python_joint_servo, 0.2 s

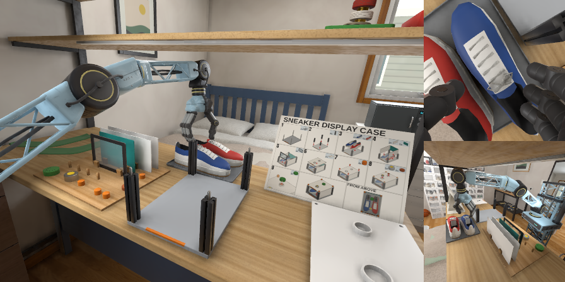R joints -19 57 -27 32 12 98 -154, 921 129 144, -6 -19 -98, -92 38 -1, 77, tips 0 -51 176, 30 49 178, 0 49 178, -30 49 178. Torso joints 272. Base. Camera 259 -483 421, 73 61 -31, 65 -76 6
arm.servo_j([-0.333, 0.999, -0.477, 0.565, 0.214, 1.705, -2.682])
arm.gripper.move(0.077)
arm.move_thumb(0.000, -0.051, 0.176)
arm.move_index(0.030, 0.049, 0.178)
arm.move_middle(0.000, 0.049, 0.178)
arm.move_ring(-0.030, 0.049, 0.178)
torso.move(0.272)
base.move(0.000, 0.000, 0.000)

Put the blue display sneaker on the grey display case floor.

arm.servo_j([-0.388, 0.989, -0.499, 0.612, 0.144, 1.671, -2.807])
arm.gripper.move(0.078)
arm.move_index(0.030, 0.050, 0.178)
